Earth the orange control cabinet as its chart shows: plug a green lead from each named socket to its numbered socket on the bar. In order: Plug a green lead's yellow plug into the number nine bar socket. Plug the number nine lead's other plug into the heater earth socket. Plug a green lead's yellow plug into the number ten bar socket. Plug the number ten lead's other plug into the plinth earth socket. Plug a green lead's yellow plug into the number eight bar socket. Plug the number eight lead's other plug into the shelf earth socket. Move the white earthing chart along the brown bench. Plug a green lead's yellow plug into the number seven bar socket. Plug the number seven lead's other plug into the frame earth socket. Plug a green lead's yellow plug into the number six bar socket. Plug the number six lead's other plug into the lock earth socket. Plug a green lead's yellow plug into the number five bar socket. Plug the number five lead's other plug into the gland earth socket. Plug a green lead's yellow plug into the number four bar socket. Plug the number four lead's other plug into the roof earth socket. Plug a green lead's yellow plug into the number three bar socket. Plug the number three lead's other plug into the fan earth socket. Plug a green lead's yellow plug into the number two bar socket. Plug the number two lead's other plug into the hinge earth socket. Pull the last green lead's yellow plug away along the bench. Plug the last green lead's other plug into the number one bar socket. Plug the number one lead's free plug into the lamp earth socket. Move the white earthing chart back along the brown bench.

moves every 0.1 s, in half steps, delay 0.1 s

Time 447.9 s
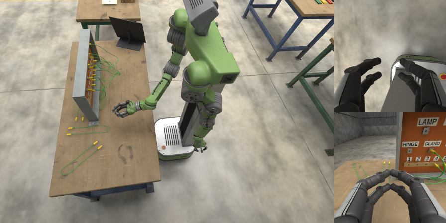C561 R430779400406532487487500599000t518494646i518507646m482507646r482494646e526751475 L602890374528596492405527487040t518528647i518472647m482472647r482528647e580753380

R441544474504500468500
R418560465506500454500
R408568461507500448500
R410566462507498448500
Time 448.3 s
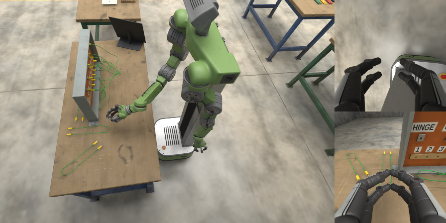C561 R415792393419558490488500599000t518494646i518507647m482507645r482494645e512746460 L602890374528596492405527487040t518528647i518472647m482472647r482528647e580753380

R425558470506498456500
R444542478503498466500
R469524490501498478500i500497498
R488508496
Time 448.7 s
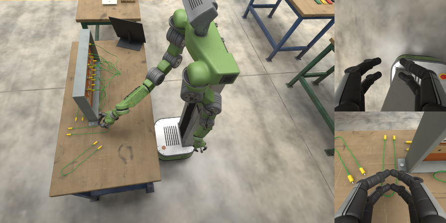C561 R402802388436577492487500599000t518494646i518507646m482507645r482494645e495737447 L602890374529596493405527487040t518528647i518472647m482472647r482528647e580753380

hold
hold
hold
hold
